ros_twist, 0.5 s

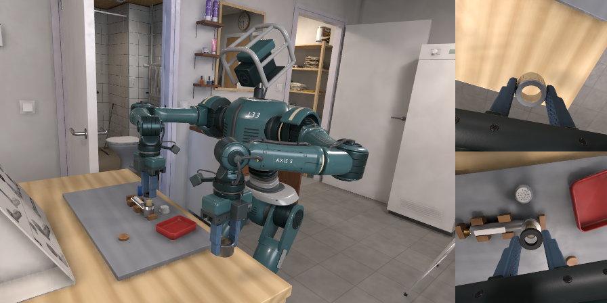R 481 -35 99, 0 1 -100, 0 100 1, 33. L 519 340 106, -1 0 -100, -100 0 1, 43. Base. Camera 963 755 467, -70 -67 -24, -70 71 7

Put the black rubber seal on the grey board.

right_twist: {linear: {x: 0.120, y: 0.001, z: -0.074}, angular: {x: 0.00, y: 0.00, z: 0.00}}
right_gripper: {position: 0.000}
left_twist: {linear: {x: 0.000, y: 0.000, z: 0.000}, angular: {x: 0.00, y: 0.00, z: 0.00}}
left_gripper: {position: 0.034}
cmd_vel: {linear: {x: 0.000, y: 0.000}, angular: {z: 0.000}}
